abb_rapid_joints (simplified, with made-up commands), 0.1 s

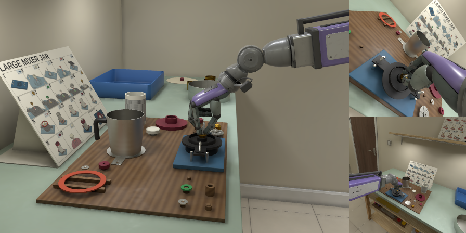R joints 1 77 26 2 -39 -8, 656 4 84, 2 -5 -100, 100 8 2, 5, tips 15 37 122, 24 58 122, 6 57 122, -9 31 79, -18 32 71. Torso joints 695. Base. Camera 600 928 406, 14 -94 -30, -99 -15 2
MoveAbsJ [1.2,77.1,26.3,1.9,-39.3,-8.0], v10, fine, tool0;
g_MoveTo 5.3;
Set_thumb [14.7,37.1,121.7];
Set_index [23.6,58.2,122.0];
Set_middle [6.0,56.5,121.7];
Set_ring [-8.6,31.4,78.6];
Set_little [-18.0,31.9,70.6];
Set_torso [694.8];
Set_base [0.0,0.0,0.0];

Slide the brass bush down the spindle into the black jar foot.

MoveAbsJ [1.1,75.6,30.0,1.9,-38.4,-8.0], v150, fine, tool0;
g_MoveTo 6.0;
Set_thumb [14.3,37.3,122.0];
Set_index [23.6,57.7,122.1];
Set_middle [6.9,58.0,123.3];
Set_ring [-8.6,31.3,77.8];
Set_little [-17.5,32.1,71.0];
Set_torso [693.4];
Set_base [-0.1,0.2,0.0];
